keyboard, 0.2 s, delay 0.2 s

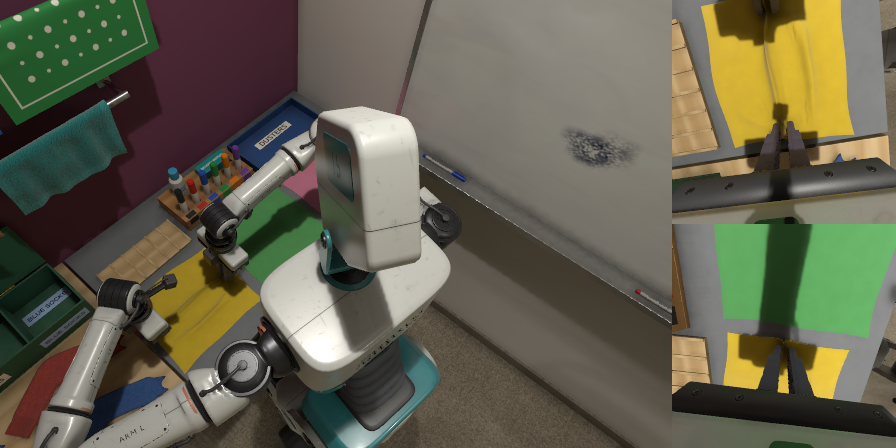R -202 1035 476, -8 100 -2, 74 5 -67, 13. L -337 1034 328, 1 100 9, 74 5 -67, 13. Base. Camera 1799, 7 85 53, 100 -8 0

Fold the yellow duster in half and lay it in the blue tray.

R> d1 x1 L> a1
